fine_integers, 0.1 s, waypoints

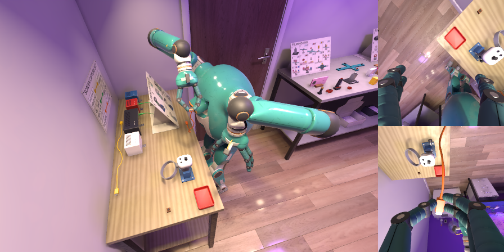R 281 212 401, 12 55 -82, -98 21 0, 10, tips 0 -16 145, 12 11 146, -12 12 146. L 225 440 295, 0 0 -100, 53 -85 0, 126, tips 0 75 145, 12 -74 147, -12 -74 147. Base. Camera 494 736 837, -25 -68 -69, -91 41 -7
28098,21208,40076,-16448,20421,5088,1002,0,-1583,14454,1152,1080,14576,-1151,1179,14609,22462,43977,29500,30168,8649,-11,12610,0,7514,14545,1151,-7403,14656,-1151,-7404,14655,0,0,0

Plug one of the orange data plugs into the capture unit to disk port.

28834,21623,44377,-15734,20018,5629,0,0,-571,14073,1152,438,14340,-1152,436,14288,22572,43949,29512,30184,8589,-140,12610,0,7514,14545,1151,-7403,14656,-1152,-7404,14655,53,20,3
